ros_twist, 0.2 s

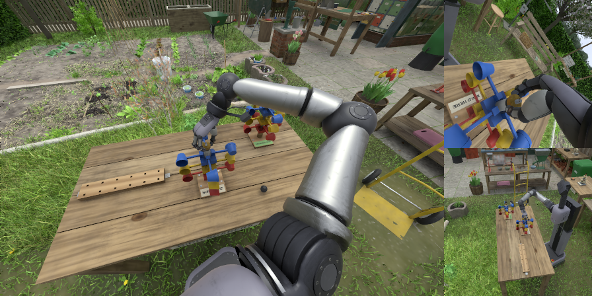R 422 -182 261, 0 -1 -100, -3 100 -1, 21, tips 12 24 104, 20 56 105, 5 60 105, -8 34 51. Base. Head -33 50. Camera 115 -44 645, 54 -35 -77, -54 -84 0

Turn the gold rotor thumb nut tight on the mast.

twist: {linear: {x: -0.002, y: 0.001, z: 0.000}, angular: {x: -0.01, y: 0.03, z: -2.03}}
gripper: {position: 0.006}
thumb: {thumb_x: 0.000, thumb_y: -0.010, thumb_z: 0.008}
index: {index_x: 0.001, index_y: 0.005, index_z: 0.004}
middle: {middle_x: 0.001, middle_y: 0.002, middle_z: 0.005}
ring: {ring_x: 0.000, ring_y: 0.000, ring_z: -0.007}
cmd_vel: {linear: {x: 0.000, y: 0.000}, angular: {z: 0.00}}
head: {pan: 0.00, tilt: 0.00}
